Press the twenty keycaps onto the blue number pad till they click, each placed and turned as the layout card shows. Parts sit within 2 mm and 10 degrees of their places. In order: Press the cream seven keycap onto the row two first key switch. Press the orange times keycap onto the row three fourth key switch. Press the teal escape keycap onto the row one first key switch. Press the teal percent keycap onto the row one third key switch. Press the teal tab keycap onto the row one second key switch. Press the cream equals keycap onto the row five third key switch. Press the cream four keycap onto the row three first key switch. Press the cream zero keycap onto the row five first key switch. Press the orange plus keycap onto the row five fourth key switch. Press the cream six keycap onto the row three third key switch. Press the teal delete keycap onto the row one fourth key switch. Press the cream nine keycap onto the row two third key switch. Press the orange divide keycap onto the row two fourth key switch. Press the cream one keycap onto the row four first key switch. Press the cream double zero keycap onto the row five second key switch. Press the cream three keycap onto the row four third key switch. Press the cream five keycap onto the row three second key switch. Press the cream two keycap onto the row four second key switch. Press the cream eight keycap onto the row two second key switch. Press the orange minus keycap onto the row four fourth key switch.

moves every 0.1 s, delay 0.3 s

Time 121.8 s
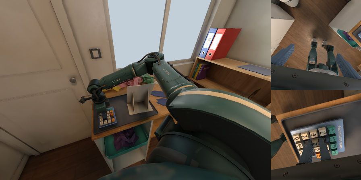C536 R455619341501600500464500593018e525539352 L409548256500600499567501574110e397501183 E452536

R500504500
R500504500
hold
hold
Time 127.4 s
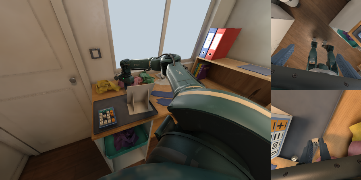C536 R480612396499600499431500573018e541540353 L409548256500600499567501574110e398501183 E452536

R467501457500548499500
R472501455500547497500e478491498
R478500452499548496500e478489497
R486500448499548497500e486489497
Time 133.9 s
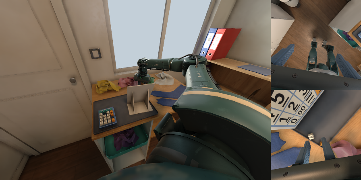C536 R518612400500600500404500528030e570542346 L409548256500600499567501574110e397501183 E452536

hold
hold
R500509500501500500492
R500518500
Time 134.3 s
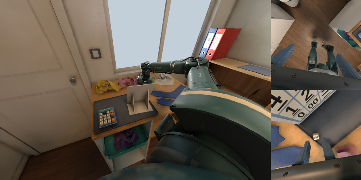C536 R521616400500600500402500522030e570543346 L409548256500600499567501574110e397501183 E452536

R500521500
R500517500
R500510500
R499504500
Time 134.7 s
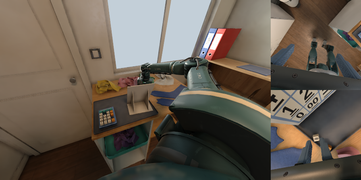C536 R521621400500600500402500522022e569544347 L409548256500600499567501574110e397501183 E452536

R495501501
R492500502
R490500503
R490500503
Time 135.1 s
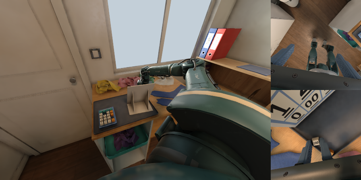C536 R520625400500600500402500522022e568545347 L409548256500600499567501574110e397501183 E452536

R493501501
R498502500
R500502500
hold
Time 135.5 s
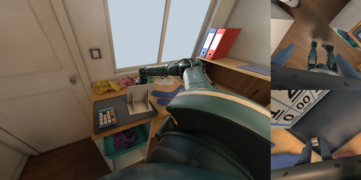C536 R516625401500600500402500522022e565545349 L409548256500600499567501574110e397501183 E452536

hold
R501500500500500500494
hold
hold
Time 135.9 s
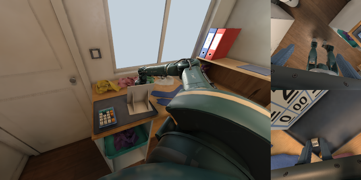C536 R516626401500600500402500522022e564545349 L409548256500600499567501574110e397501183 E452536

R500500500500500500497
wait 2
R500487500
R498474500
R492469496499502501500e503490498
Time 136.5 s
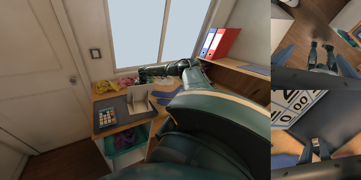C536 R516626401500600500402500522018e565545349 L409548256500600499567501574110e397501183 E452536

R483472491498505501500e497490501
R467481483496510501500e486492505
R452490475494514501500e477493507
R445496470495516502500
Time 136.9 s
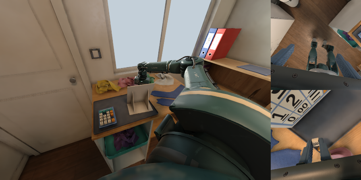C536 R513614399499600499403499525018e566542348 L409548256500600499567501574110e397501183 E452536

R443497467496518502500
R445498466497520502500
R447497465498522502500
R449499463499525501500e473492503
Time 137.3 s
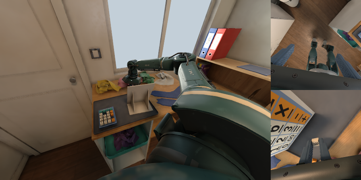C536 R488611385496600492413500550018e555539351 L409548256500600499567501574110e397501183 E452536

R451500460500528500500
R456501457502528498500
R461502453503525497500
R468504452503520496500
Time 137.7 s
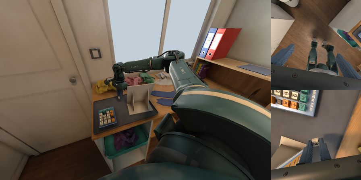C536 R469611371493600493434500575018e543536353 L409548256500600499567501574110e397501183 E452536

R476505455502515495500
R485508467501510495500
R491510480501506497500
R496508491
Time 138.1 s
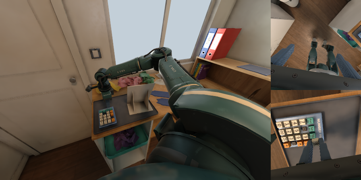C536 R455612349498600500460500592018e529534352 L409548256500600499567501574110e398501183 E452536

R499504498
hold
hold
hold
